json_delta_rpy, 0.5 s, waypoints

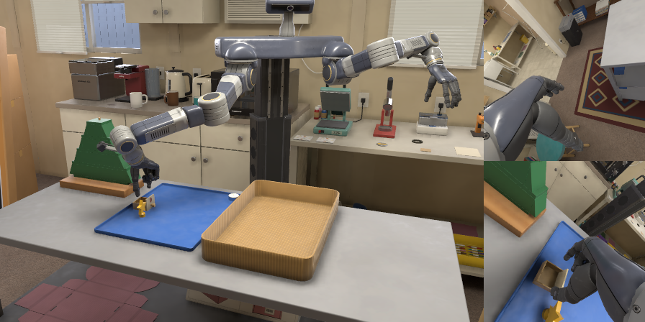R 233 -616 74, 0 0 -100, -80 60 1, 38, tips 15 10 124, 15 84 125, 6 43 74, -10 40 66, -22 39 59. L 366 472 336, 0 0 -100, -100 0 0, 96, tips 15 12 123, 21 -106 124, 4 -106 125, -13 -107 122, -28 -104 102. Base. Camera 1631 -737 629, -90 31 -32, 32 95 0

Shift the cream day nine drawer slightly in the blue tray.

{"right": {"position": {"x": -0.3, "y": 0.4, "z": -45.1}, "thumb": {"thumb_x": 0.2, "thumb_y": 0.4, "thumb_z": 0.0}, "index": {"index_x": 0.1, "index_y": 0.6, "index_z": 0.0}, "middle": {"middle_x": 0.0, "middle_y": 0.2, "middle_z": -0.3}, "ring": {"ring_x": 0.0, "ring_y": 0.0, "ring_z": 0.1}, "little": {"little_x": 0.2, "little_y": 0.0, "little_z": 0.0}}, "left": {"position": {"x": 0.1, "y": 0.1, "z": 0.0}, "rotation": {"roll": 0.0, "pitch": -0.1, "yaw": 0.0}}}
